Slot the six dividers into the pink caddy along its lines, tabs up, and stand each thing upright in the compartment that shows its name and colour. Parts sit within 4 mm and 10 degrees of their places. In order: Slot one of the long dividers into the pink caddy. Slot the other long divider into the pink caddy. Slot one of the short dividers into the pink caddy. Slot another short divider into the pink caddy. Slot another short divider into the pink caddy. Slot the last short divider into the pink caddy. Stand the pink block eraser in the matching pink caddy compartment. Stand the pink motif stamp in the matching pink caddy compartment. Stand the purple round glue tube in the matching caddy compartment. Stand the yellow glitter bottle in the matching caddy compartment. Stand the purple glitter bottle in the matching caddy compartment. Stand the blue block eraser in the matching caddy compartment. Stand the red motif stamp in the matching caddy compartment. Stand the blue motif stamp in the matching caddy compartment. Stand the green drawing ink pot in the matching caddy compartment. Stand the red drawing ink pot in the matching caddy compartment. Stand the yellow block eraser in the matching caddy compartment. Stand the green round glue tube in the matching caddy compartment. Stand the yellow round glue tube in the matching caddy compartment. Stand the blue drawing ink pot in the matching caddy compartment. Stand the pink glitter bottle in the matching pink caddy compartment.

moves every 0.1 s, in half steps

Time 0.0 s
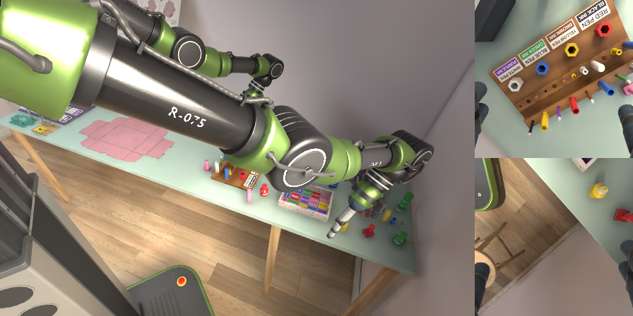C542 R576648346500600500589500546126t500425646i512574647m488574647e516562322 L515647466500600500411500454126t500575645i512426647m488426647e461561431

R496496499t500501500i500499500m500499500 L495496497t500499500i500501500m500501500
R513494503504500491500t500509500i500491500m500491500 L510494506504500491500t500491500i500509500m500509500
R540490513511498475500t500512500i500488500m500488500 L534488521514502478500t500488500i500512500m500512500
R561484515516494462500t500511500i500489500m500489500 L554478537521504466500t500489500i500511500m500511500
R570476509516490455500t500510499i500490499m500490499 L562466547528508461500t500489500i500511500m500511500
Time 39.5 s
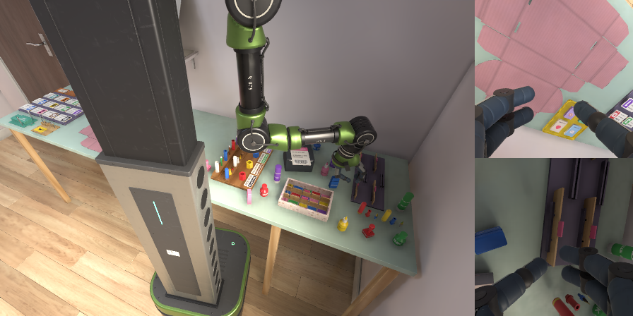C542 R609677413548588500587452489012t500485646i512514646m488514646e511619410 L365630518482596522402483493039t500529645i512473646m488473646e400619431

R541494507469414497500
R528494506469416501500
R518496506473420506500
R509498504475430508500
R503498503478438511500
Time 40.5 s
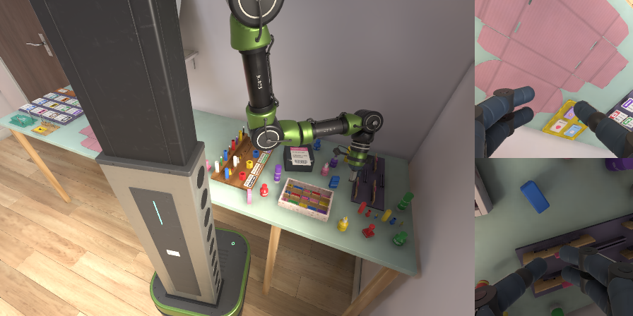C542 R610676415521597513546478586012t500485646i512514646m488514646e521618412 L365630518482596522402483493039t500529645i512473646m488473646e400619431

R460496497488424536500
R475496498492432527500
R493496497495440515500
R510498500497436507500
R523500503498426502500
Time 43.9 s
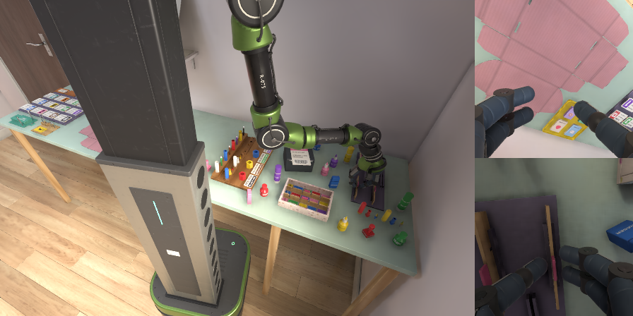C542 R620690417490599504410489541011t500485646i512513646m488514646e525617412 L365630518482596522402483493039t500529645i512473646m488473646e400619431

Rt500505500i500495500m500495500
Rt500505500i500495500m500495500
Rt500505500i500495500m500495500
Rt500505500i500495500m500495500
Rt500506497i500496498m500496498
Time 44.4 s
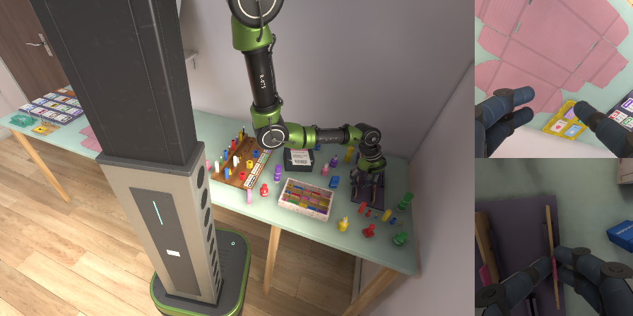C542 R620689417490599505410489541000t500491646i512508647m488508647e525617412 L365630518482596522402483493039t500529645i512473646m488473646e400619431

Rt500518490i500486493m500487493
Rt500528481i500478487m500478487
Rt500531478i500475485m500475485
R500496498t500530479i500475485m500475486
R500478498t500529480i500474485
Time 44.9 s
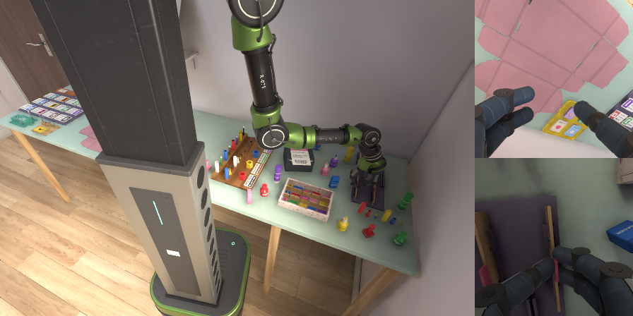C542 R620690417490599504410489541000t500494644i512507646m488507646e525617412 L365630518482596522402483493039t500529645i512473646m488473646e400619431

R500462498t500528481
R498464498
hold
R498492498
hold
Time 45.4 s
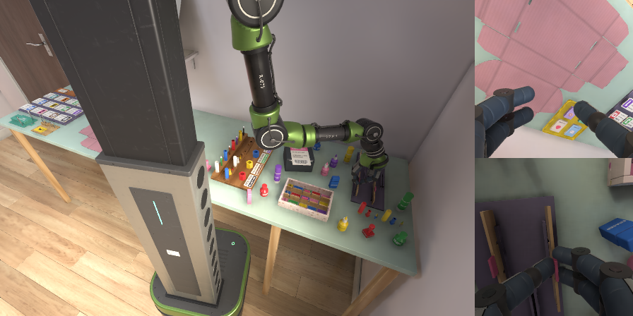C542 R620685417490599505410489541000t500494644i512507646m488507646e524618412 L365630518482596522402483493039t500529645i512473646m488473646e400619431

hold
hold
R486466493
R470436484500500502500
R434422470499498504500
R400428455497496507500
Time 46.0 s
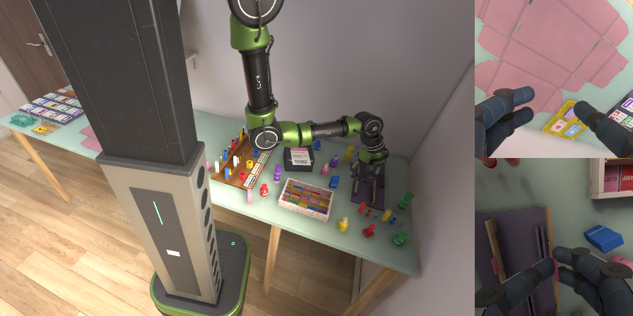C542 R613675414489599504410488541000t500494644i512507646m488507646e520618412 L366630518481596522402483493039t500529645i512473646m488473646e400619431

R371450445496496509500
R357468440494498510500
R353494439494500512500
R359514440494504512500
R387540452496504509500
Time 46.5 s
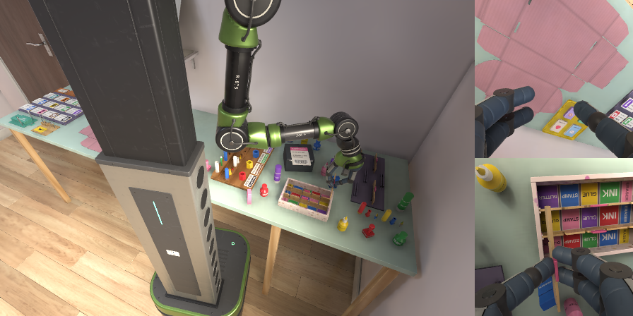C542 R584672402482598501410484541000t500494644i512507646m488507646e495618411 L365630518482596522402483493039t500529645i512473646m488473646e400619431

R420556465497504507500
R457548481
hold
R495510497
hold
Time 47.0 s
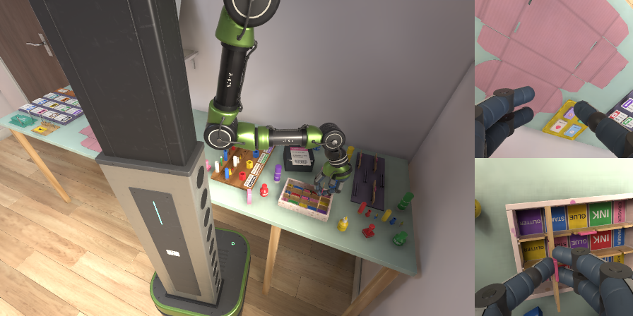C542 R577679399480598500411482543000t500494644i512507646m488507646e486616412 L365630518482596522402483493039t500529645i512473646m488473646e400619431

hold
R500500498
hold
hold
R503502497
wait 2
Rt500527482i500473484m500474485
hold
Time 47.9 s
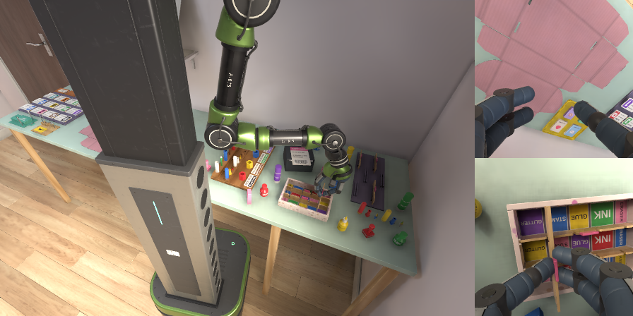C542 R577679399480598500411482543000t500494644i512507646m488507646e487617412 L365630518482596522402483493039t500529645i512473646m488473646e400619431

hold
R500504498
R500510498498500498500
R500516498
R498518498
R498516498
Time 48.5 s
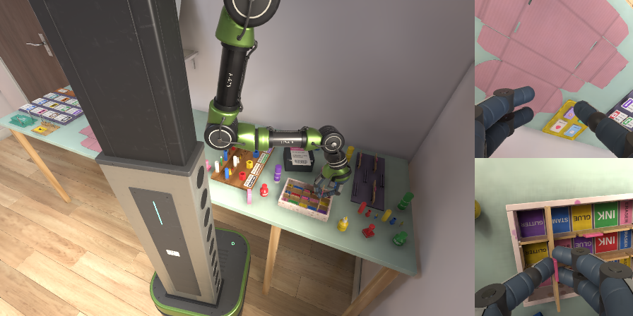C542 R577682399481598499411483543000t500494644i512507646m488507646e487616412 L365630518482596522402483493039t500529645i512473646m488473646e400619431

R500512500
hold
R500504502
R500502502502500500500
hold
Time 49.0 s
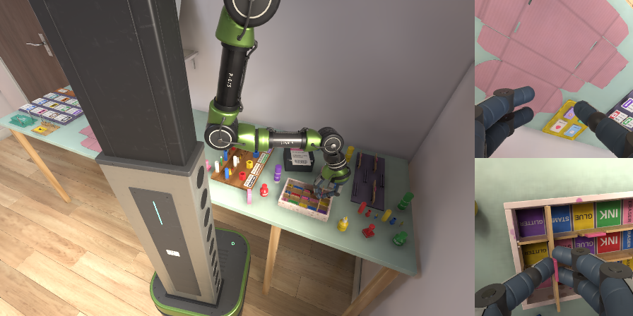C542 R577683399481598499411483543000t500494644i512507646m488507646e487617412 L365630518482596522402483493039t500529645i512473646m488473646e400619431

R500502500504500499500
R500504498507500496500
R499506496509500496500
R499506496507500496500
R499508496
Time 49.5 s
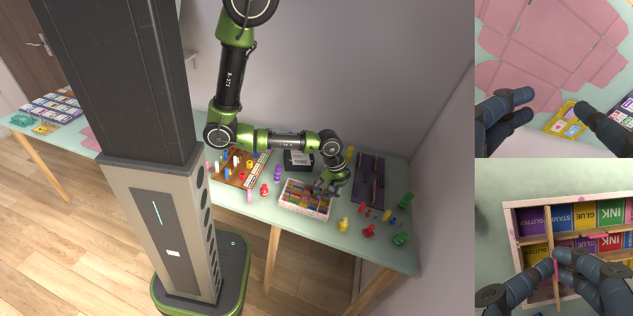C542 R577684399483598504411483542000t500494644i512507646m488507646e486616413 L365630518482596522402483493039t500529645i512473646m488473646e400619431

R498510498502500500500
R500508498502500500500
R500504498
hold
hold
R500502498
